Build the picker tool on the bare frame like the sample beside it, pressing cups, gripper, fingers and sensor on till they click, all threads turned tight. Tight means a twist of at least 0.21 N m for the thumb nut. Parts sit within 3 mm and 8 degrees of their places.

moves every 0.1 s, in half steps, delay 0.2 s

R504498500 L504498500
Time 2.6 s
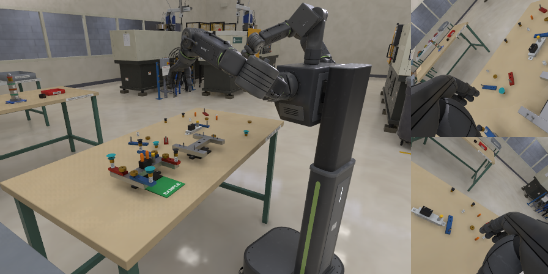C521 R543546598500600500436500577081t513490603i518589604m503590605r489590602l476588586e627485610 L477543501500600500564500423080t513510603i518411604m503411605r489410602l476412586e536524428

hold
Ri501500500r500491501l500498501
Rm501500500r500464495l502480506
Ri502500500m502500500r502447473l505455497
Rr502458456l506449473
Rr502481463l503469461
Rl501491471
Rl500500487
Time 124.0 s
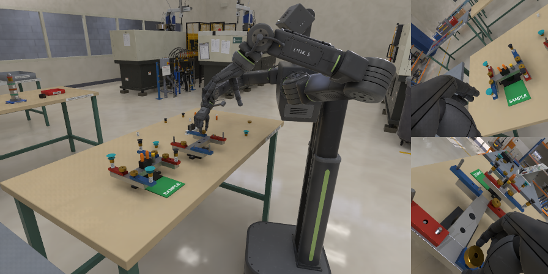C521 R497608556500600500448500415022t513515605i513563606m505536562r492534555l482533550e549555638 L513543435500600500598500480080t513510603i518411604m503411605r489410602l476412586e604524414

Rt499500500i500501500m500500501r500500501
Rm500500501l500500501
R502500502
Rr500500499
R520500501
R550500502
R550500510
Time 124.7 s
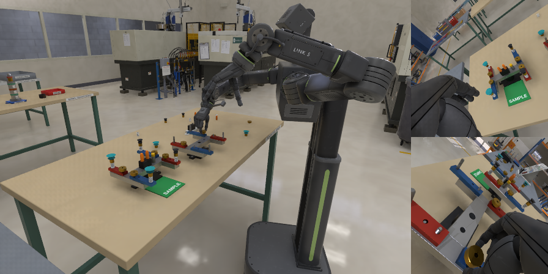C521 R497608556500600500448500415019t512517605i513561606m505536563r492534556l482533550e549555638 L513543435500600500598500480080t513510603i518411604m503411605r489410602l476412586e604524414

R513500524
R469500535
R439500542
R427500526i497497499
R430502490i496488499
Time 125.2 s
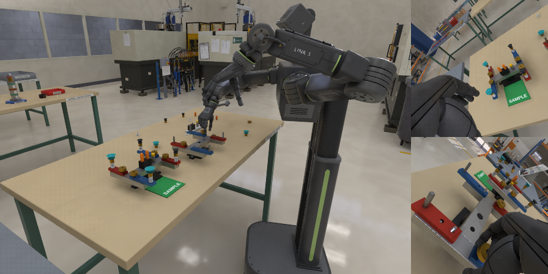C521 R502608558500600500449500414021t512517605i515564606m505536563r492534555l482533550e551555642 L514543435500600500598500480080t513510603i518411604m503411605r489410602l476412586e604524414

R463500455i499492499e458496449
R508498440i500498500
R546496443
R569498452i500501500
R573498480t506503500
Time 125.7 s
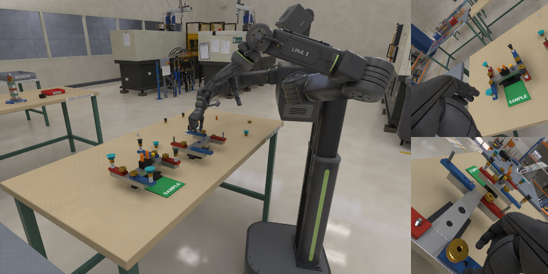C521 R490609556501600500448500414019t512517605i512560605m505536562r492534555l482533550e546555635 L513543435500600500598500480080t513510603i518411604m503411605r489410602l476412586e604524414

R571498520t511511501
R542498549t508511500
R496500560t502503500
R458500555t500499500
R436500550
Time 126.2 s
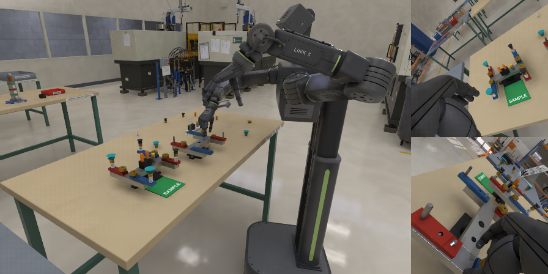C521 R503608554499600500448500415018t513518605i512561605m505536563r492534555l482533550e550555640 L513543435500600500598500480080t513510603i518411604m503411605r489410602l476412586e604524414

R427500528i499497500
R434500488i498488499e465494459
R465498453
R508496442i500499500
R546496447
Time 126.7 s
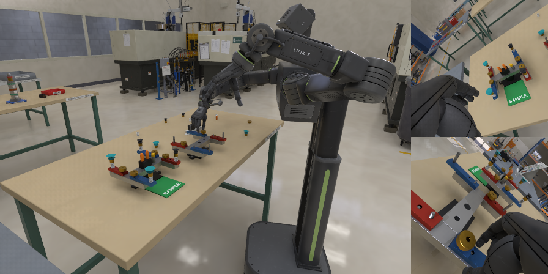C521 R493609561500600500448500414020t513517605i513563606m505536563r492534555l482533550e549555639 L513543435500600500598500480080t513510603i518411604m503411605r489410602l476412586e604524414

R569498454
R573500480
R573498518t511510500
R542498549t508511500
R498500560t502503500
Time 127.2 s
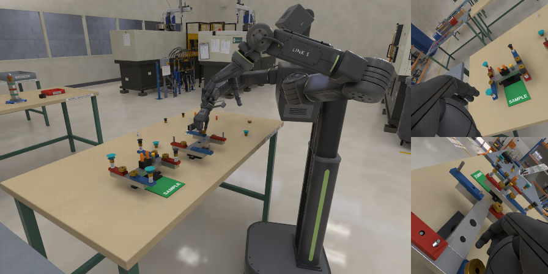C521 R498609551500600500448500414027t507509605i513561605m505536563r492534555l482533550e546554636 L513543436500600500598500480080t513510603i518411604m503411605r489410602l476412586e604524414

R458500555
R438500550t499499500e498494498
R427500528t499499500e483492483
R432502488i497488499
R465500453i499493499
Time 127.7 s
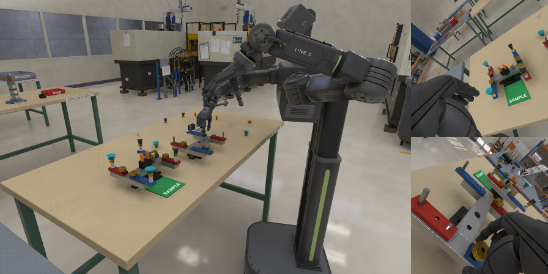C521 R498608559500600500449500414023t514518605i515572606m505536563r492534555l482533550e551554641 L514543434500600500598500481080t513510603i518411604m503411605r489410602l476412586e604524414

R508496440i500499500
R548496444
R569498454
R573498480
R573498518t511509501
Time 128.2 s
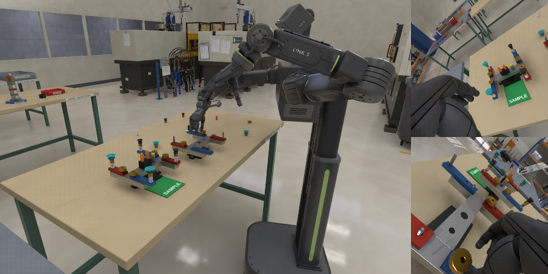C521 R491609555500600500448500414019t511517605i513561605m505536563r492534555l482533550e545554635 L513543435500600500598500480080t513510603i518411604m503411605r489410602l476412586e604524414

R542498549t509511500e537492547
R498500560t503503500
R458500557t500500499
R438500550t499499500
R427498528t499499500
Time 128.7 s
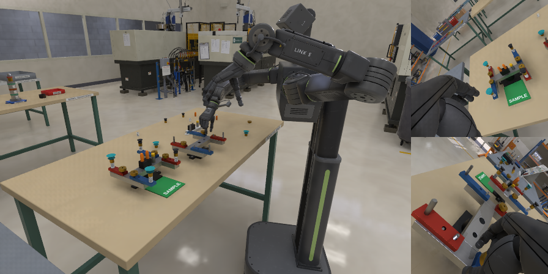C521 R503608557499600500448500414017t514519605i513561606m505536563r492534555l482533550e551553641 L514543435500600500598500480080t513510603i518411604m503411605r489410602l476412586e604524414

R432500488i497487499
R463498453
R508498440i500499500
R548498444e488494484
R569498452e496492496
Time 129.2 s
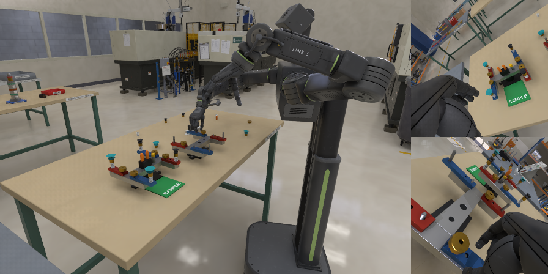C521 R490609559501600500448500414018t513517604i512560605m505536563r492534555l482533550e547554637 L513543436500600500598500480080t513510603i518411604m503411605r489410602l476412586e604524414

R573498480
R571498518t511510501
R542498549t508510500
R498500560t502503500
R460500555t499500500
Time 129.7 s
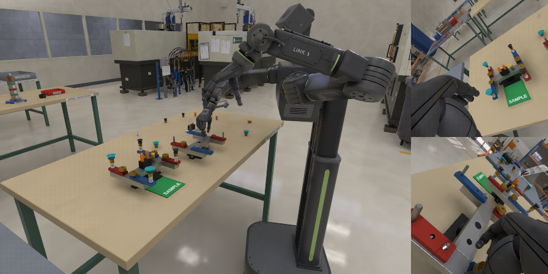C521 R501608552499600500448500414021t512515605i513561606m505536563r492534555l482533550e547552637 L513543435500600500598500480080t513510603i518411604m503411605r489410602l476412586e604524414

R438498550
R435498544
Ri497488499
Ri499491499
Ri500498500
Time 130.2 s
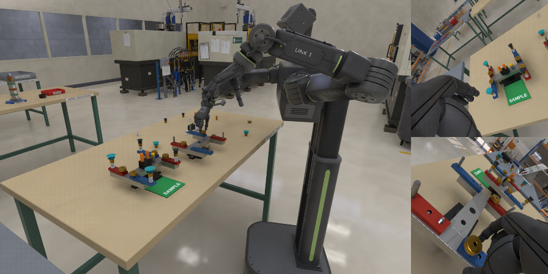C521 R497608560500600500449500414023t513518605i514571606m505536563r492534555l482533550e551553641 L514543434500600500598500481080t513510603i518411604m503411605r489410602l476412586e604524414

hold
R502498498i500501500
R498500496
R481500473
R472500447e460498451
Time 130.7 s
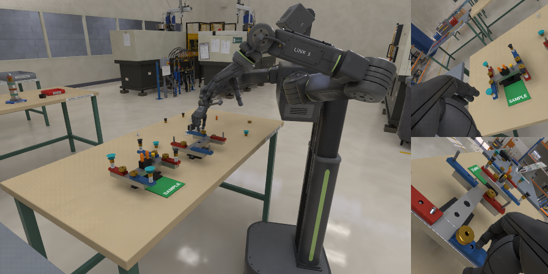C521 R493608564500600500448500415018t512518605i513560606m505536563r492534555l482533550e550553641 L513543435500600500598500480080t513510603i518411604m503411605r489410602l476412586e604524414

R494498436
R530498441
R561498452
R573498466
R576498500t509504500
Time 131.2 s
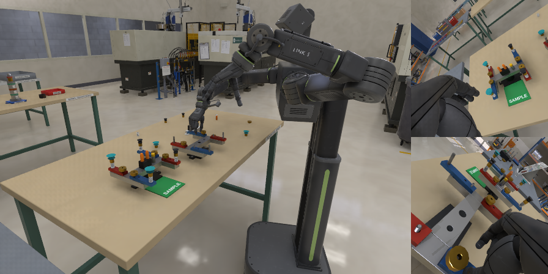C521 R491609554500600501448500414019t511517605i513561605m505536563r492534555l482533550e545552635 L513543435500600500598500480080t513510603i518411604m503411605r489410602l476412586e604524414

R565498534t515511501
R522500555
R476500559t502501500e521494525
R444500554e502490504
R431498542
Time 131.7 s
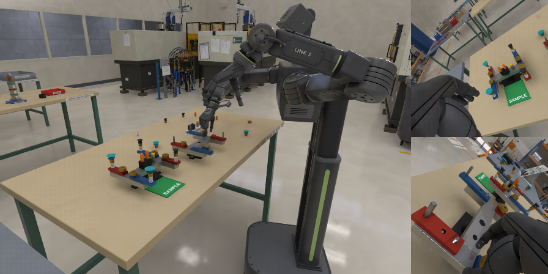C521 R503608554499600500448500415018t513518604i513561605m505536563r492534555l482533550e550552641 L514543435500600500598500480080t513510603i518411604m503411605r489410602l476412586e604524414

R428500510t499499500
R443500470i499488499
R486498444i500497500
R528498441
R560498448i500501500
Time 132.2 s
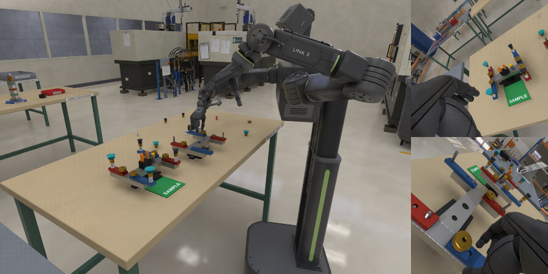C521 R492609561500600500448500414019t513518604i512562605m505536563r492534555l482533550e547552638 L513543435500600500598500480080t513510603i518411604m503411605r489410602l476412586e604524414

R571498462t501501500
R574498498e519496525
R563498534t511513500e535488547
R520498557t504506500e535490545
R476498559t501501500e521494525
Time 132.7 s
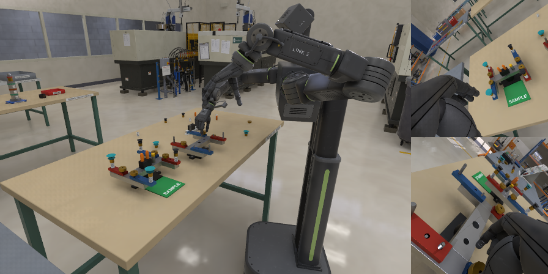C521 R498609551500600500448500414027t507509604i513561605m505536563r492534555l482533550e546552636 L513543436500600500598500480080t513510603i518411604m503411605r489410602l476412586e604524414

R444500554t499499500e506498508
R431500542
R428502510i498491499
R445500468i499488499
R486498444i500497500
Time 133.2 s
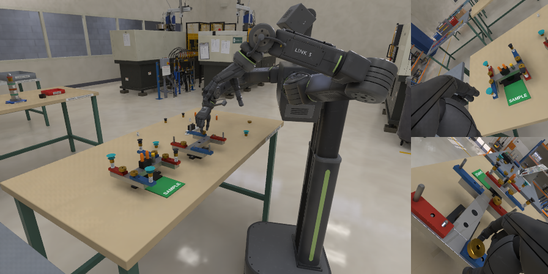C521 R497608561500600500449500414023t513518604i513570606m505536563r492534555l482533550e550550641 L514543434500600500598500481080t513510603i518411604m503411605r489410602l476412586e604524414

R530496441
R560498448i500501500
R571498464e502494504
R574498498t509505501e519494525
R561496534t512512501e538492549
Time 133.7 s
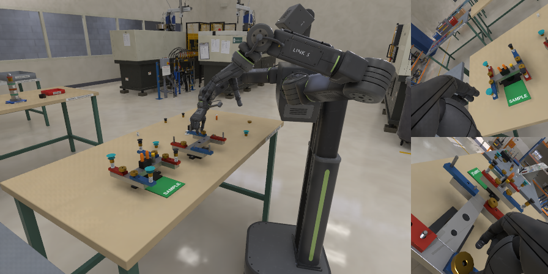C521 R493609553500600501448501415023t503513604i513560605m505536563r492534555l482533550e545551635 L513543435500600500598500480080t513510603i518411604m503411605r489410602l476412586e604524414

R522500557t505506500e537494547
R478500559t501501500e521494525
R446500554
R431500540
R426500510
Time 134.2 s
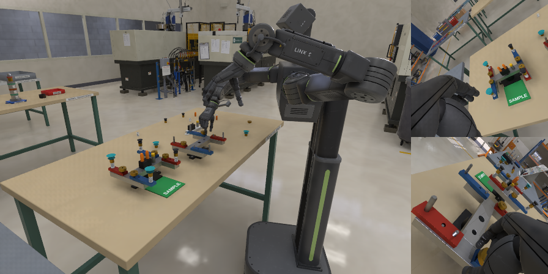C521 R502608558500600500448500414018t514518605i513561605m505536563r492534555l482533550e550550641 L514543435500600500598500480080t513510603i518411604m503411605r489410602l476412586e604524414

R443500470i499487499
R484498444i500496500
R528496439i500499500
R560498448i500501500e492490490
R573498464i500501500
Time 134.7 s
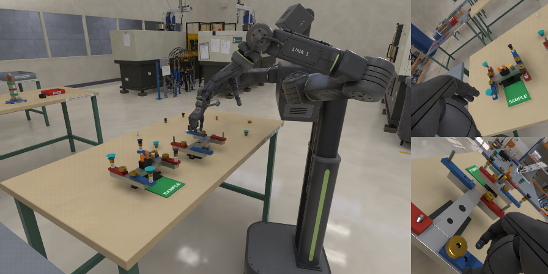C521 R490609558501600500448500414018t513518605i513560605m505536563r492534555l482533550e546550636 L513543436500600500598500480080t513510603i518411604m503411605r489410602l476412586e604524414

R576498498t509505500
R563496534t512512500
R520498557t504506500
R476500561t501501500
R444500554
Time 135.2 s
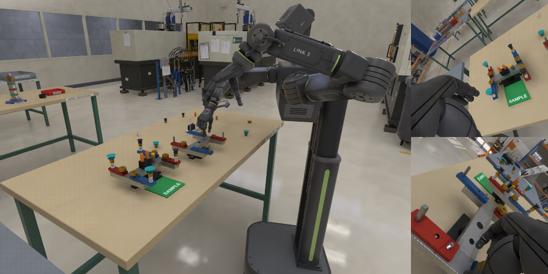C521 R502608553499600500448500414019t512517604i513561605m505536563r492534555l482533550e547549638 L513543435500600500598500480080t513510603i518411604m503411605r489410602l476412586e604524414

R431500540t499499500
R424500510
R441502470i498487499e458500447
R484500446i500496500
R530496441i500499500
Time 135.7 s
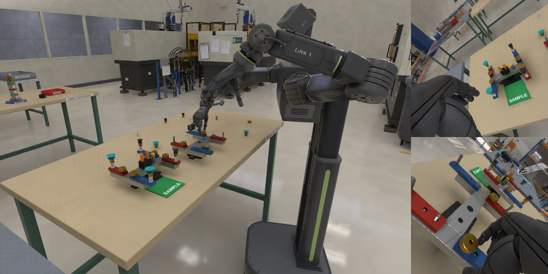C521 R495608561500600500449500414021t513518604i513567606m505536563r492534555l482533550e549550640 L514543434500600500598500481080t513510603i518411604m503411605r489410602l476412586e604524414

R560496448i500501500
R571496462
R574498498
R563498534t512512501
R522500557t506507500e535492545
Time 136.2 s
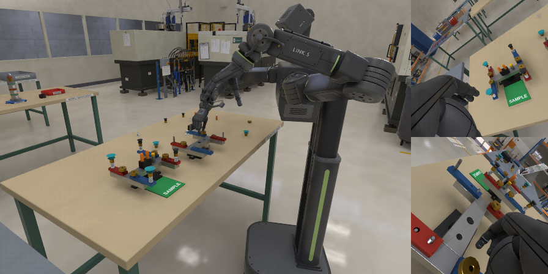C521 R496609552500600501448500414028t501508604i513561605m505536563r492534555l482533550e545549635 L513543435500600500598500480080t513510603i518411604m503411605r489410602l476412586e604524414

R480500555t502502500
R459500523t500499500
R460500493
R466500489t499499500
R474500495i495504501
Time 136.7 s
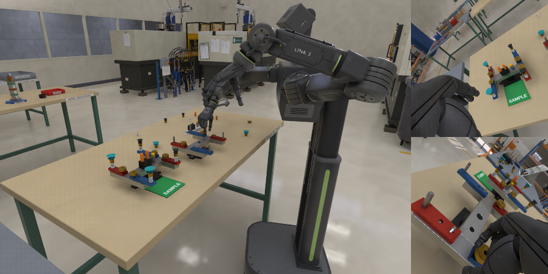C521 R501608558500600500449500414017t514518605i516560605m505536563r492534555l482533550e549548641 L514543435500600500598500480080t513510603i518411604m503411605r489410602l476412586e604524414

Ri497501500
Ri499500500
Ri501499500
hold
hold
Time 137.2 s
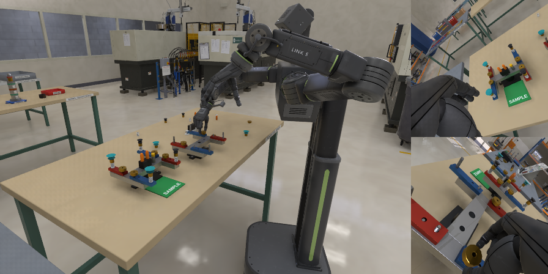C521 R496609557500600500448500415019t513518605i512562605m505536563r492534555l482533550e547548638 L513543435501600500598500480080t513510603i518411604m503411605r489410602l476412586e604524414

hold
R500500502
hold
hold
hold
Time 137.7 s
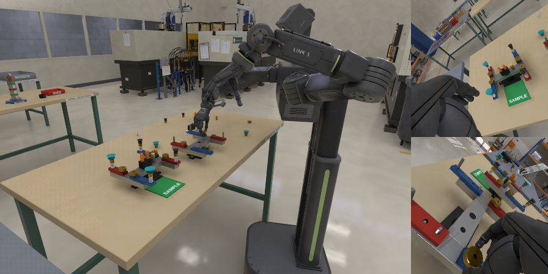C521 R496609556500600500448500415018t513518605i513561606m505536563r492534555l482533550e547548638 L513543435500600500598500480080t513510603i518411604m503411605r489410602l476412586e604524414

hold
hold
R502500500500508500500
R502500500500518500500
R502500500500528502500
R502500502500534502500
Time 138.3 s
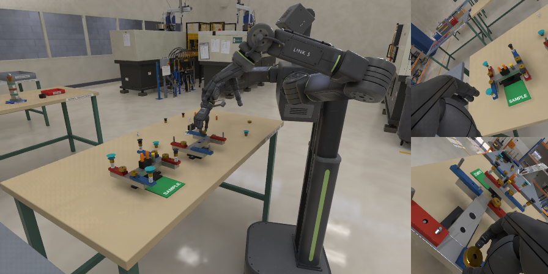C521 R496609556500600500447500415018t513518605i513561606m505536563r492534555l482533550e547548638 L513543435500600500598500480080t513510603i518411604m503411605r489410602l476412586e604524414

R502500502500532502500
R502500502498526500500
hold
R502500502500508500500
hold
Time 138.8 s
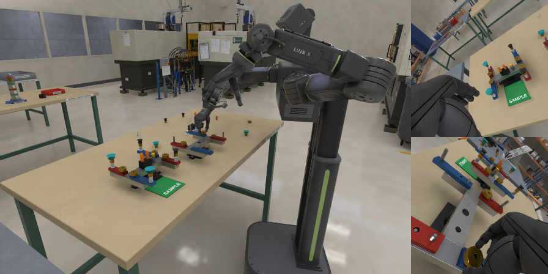C521 R496609556499600500432500427018t513518605i513561606m505536563r492534555l482533550e547549638 L513543435500600500598500480080t513510603i518411604m503411605r489410602l476412586e604524414

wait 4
R504498502
hold
hold
hold
Rt500505500i500494500
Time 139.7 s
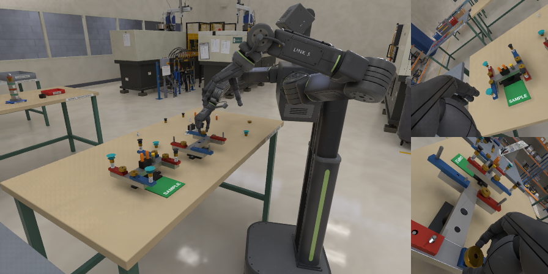C521 R497609556500600500428500430018t513518605i513561606m505536563r492534555l482533550e547549638 L513543435500600500598500480080t513510603i518411604m503411605r489410602l476412586e604524414

hold
Rt500505500i500494500
Rt500501500i500496499
Rt501517495i502481494m500500498r500500499l500500498
Rt503532486i506468484m500500497r500500497
Rt505541478i509460476l501500498
Rm500500497r500500498l501501498
R504498502500504500500i509460476r500500498
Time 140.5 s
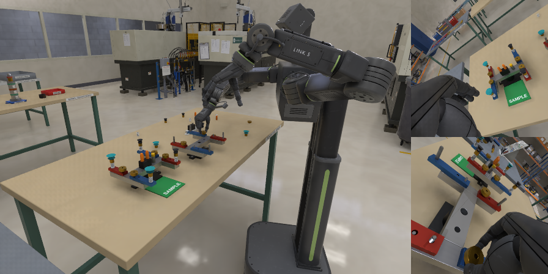C521 R497609556500600500428500430011t513523604i512556605m505537560r492534553l482533549e547549638 L513543435500600500598500480080t513510603i518411604m503411605r489410602l476412586e604524414

R502498500500514500500m500500497r500500498l500500498
R502498500500522500500i509459475r500500498l500500498
R502498500500528500500e496504494
R502498500500530500500m500500497r500500498l500500498
R502498502500530500500
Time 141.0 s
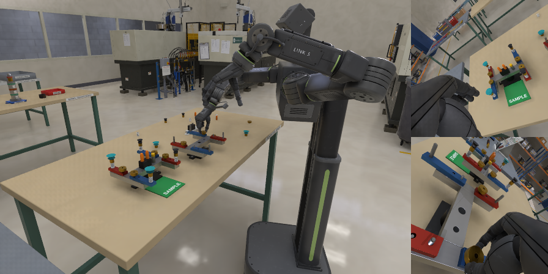C521 R497609556500600500423500436010t512524604i513556605m505537557r492534550l482534546e547550638 L513543435500600500598500480080t513510603i518411604m503411605r489410602l476412586e604524414

R502498502500530500500
R500498502500530502500m500501498r500501499l500501499
R500498502500530502500
R500498504500530502500
R500498504500530500500t512539478r500501499l500501499
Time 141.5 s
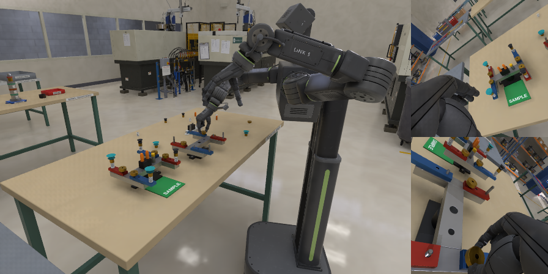C521 R497609556500600500412500452010t508524604i514556605m506537554r492534549l482534544e546552636 L513543435500600500598500480080t513510603i518411604m503411605r489410602l476412586e604524414

R500498504500532500500
R500498504500528500500e490502484
R500498504500522500500t516539478i507461476r499501499
R502498504500516500500
R502498506500512500500
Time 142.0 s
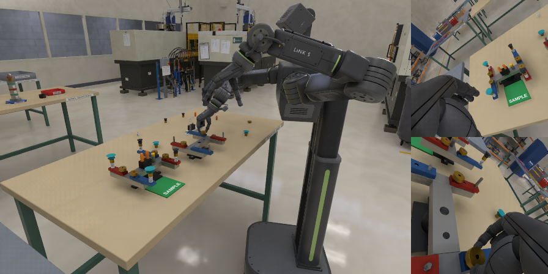C521 R497609556500600500404500473010t505524603i515555605m506538553r492535547l482535543e545554634 L513543435500600500598500480080t513510603i518411604m503411605r489410602l476412586e604524414

R502498506500512500500
R502498504502512500500t517539477i507461477
R502498504502510500500
R502498504502510500500e494492494
R502498502500510500500
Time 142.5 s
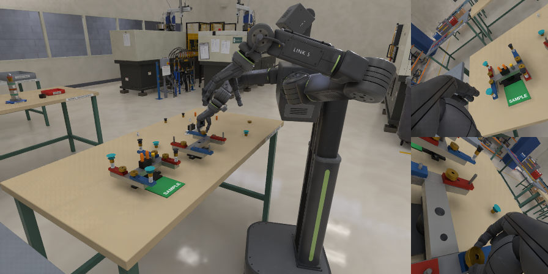C521 R497609556500600500402499481010t507524604i514556605m506538553r491536547l481535543e544554633 L513543435500600500598500480080t513510603i518411604m503411605r489410602l476412586e604524414

R502498500500510500500t507538478e492486490
R502498498500510500500e492488490
R502498498500510500500e492484492
R502498498500514500500t504538478e490482488
R502498500500520500500e485474480
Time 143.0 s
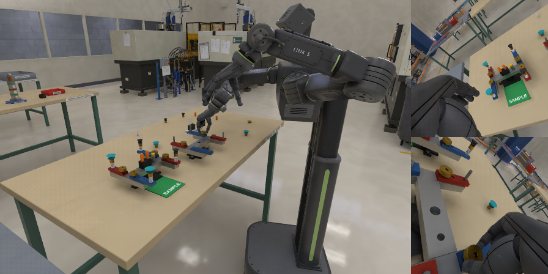C521 R497609557500600500401500489010t517524604i512557605m506538552r491536547l481535543e543553631 L513543435500600500598500480080t513510603i518411604m503411605r489410602l476412586e604524414

R502498500500524500500e485474480
R502498500500520500500
R500498500500516500500e490482484
R500498500500512500500
R500498500500512500500e492482488
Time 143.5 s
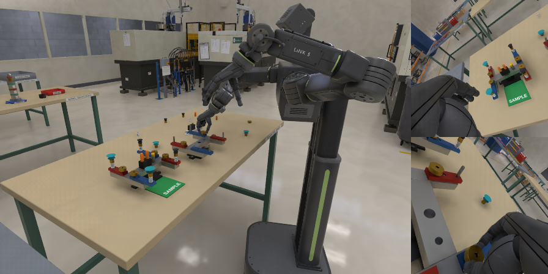C521 R497609556500600500400500500010t515524604i512557605m506538552r491536547l481535543e541548628 L513543435500600500598500480080t513510603i518411604m503411605r489410602l476412586e604524414

R502498502500512500500
R502498502500512500500e494484490
R502498500500510500500
R502498502500510500500e494486488
R502498502500510500500e494488488
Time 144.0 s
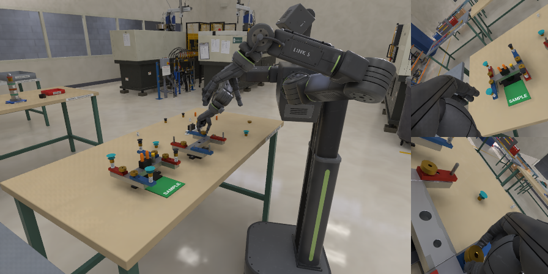C521 R497609556500600500400500509010t514524604i512557605m506538552r491536547l481535543e539546626 L513543435500600500598500480080t513510603i518411604m503411605r489410602l476412586e604524414

R500498502500512500500e492484486
R500498502500512500500
R502498502500514500500e491480480
R502498502500520500500e489472474
R502498502500522500500e489472472
